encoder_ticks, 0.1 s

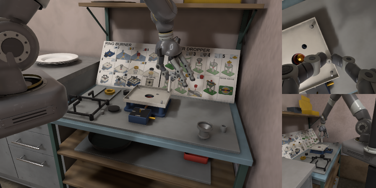R joints -4 30 -6 103 -8 40 71, 659 -15 960, 22 -3 -98, 10 -99 6, 5, tips 0 -15 175, 30 96 176, 0 13 178, -30 94 176. Torso joints 769. Base. Camera -9 -561 1231, 61 68 -39, 75 -66 2
2004,2389,1985,3226,1952,2500,2861,5,0,-15,175,30,96,176,0,13,178,-30,94,176,769,0,0,2048

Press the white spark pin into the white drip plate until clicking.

1987,2374,2015,3237,1949,2493,2823,0,0,7,164,30,96,176,0,-23,158,-30,94,177,769,0,0,2048
